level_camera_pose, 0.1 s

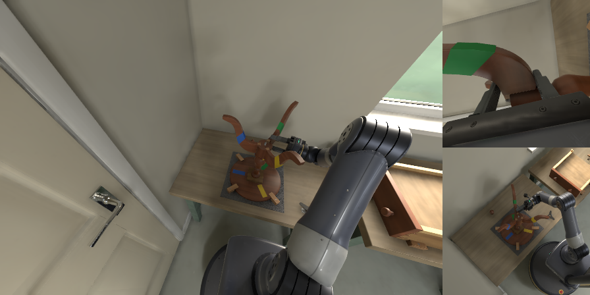R 244 513 502, -89 2 46, 6 100 6, 61. Base. Camera 785, 0 74 67, 100 0 0
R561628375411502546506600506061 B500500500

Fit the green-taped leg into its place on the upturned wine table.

R561630375411502545506600506052
